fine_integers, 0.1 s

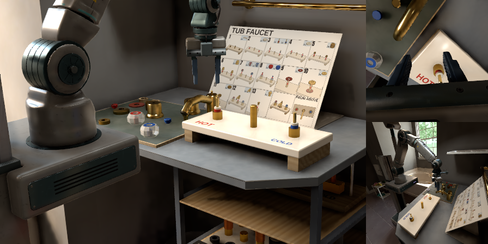R 572 21 157, 0 1 -100, 70 -71 0, 52. Base. Camera -557 -961 496, 69 66 -30, 68 -73 -4
57193,2142,15691,-29027,-11866,-112,5161,0,0,0

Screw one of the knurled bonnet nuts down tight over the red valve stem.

57973,7482,14539,-28178,-13766,-116,5161,1,0,0
